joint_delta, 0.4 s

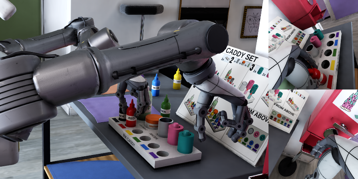R joints 58 122 -46 103 -75 65 -158, 467 -527 184, 0 0 -100, 97 -26 0, 56, tips 13 15 134, 25 86 135, 7 87 135, -11 44 71. L joints 95 40 -70 132 67 -73 71, 474 -101 79, 2 0 -100, -67 74 -1, 26, tips 15 -29 134, 26 -70 135, 6 -71 135, -11 -46 60. Torso joints 486. Base. Camera -56 -1136 525, 44 85 -31, 90 -44 6

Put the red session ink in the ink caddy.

R500500500500500500500501t500500500i500500500r500500500 L488496490505479500506485t499484496i499509497m500507497r500501501
